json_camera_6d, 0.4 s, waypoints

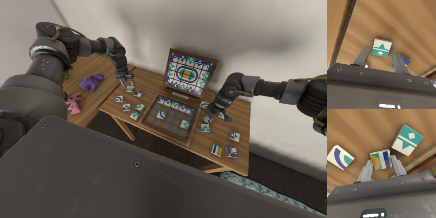R 290 57 691, 0 54 84, -83 47 -29, 48. L -259 -173 811, 1 54 84, 100 5 -4, 58. Base. Camera 1414, 0 -54 -84
{"right": {"position": [0.290, 0.057, 0.691], "rotation": [0.551, 0.704, -0.448, -0.835, 0.466, -0.294], "gripper": 0.048}, "left": {"position": [-0.259, -0.173, 0.811], "rotation": [0.062, -0.842, 0.537, 0.998, 0.049, -0.039], "gripper": 0.058}, "base": [0.000, 0.000, 0.000]}

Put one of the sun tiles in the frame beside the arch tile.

{"right": {"position": [0.289, 0.053, 0.685], "rotation": [0.550, 0.704, -0.448, -0.835, 0.466, -0.293], "gripper": 0.041}, "left": {"position": [-0.259, -0.173, 0.811], "rotation": [0.062, -0.842, 0.537, 0.998, 0.049, -0.039], "gripper": 0.058}, "base": [0.000, 0.000, 0.000]}
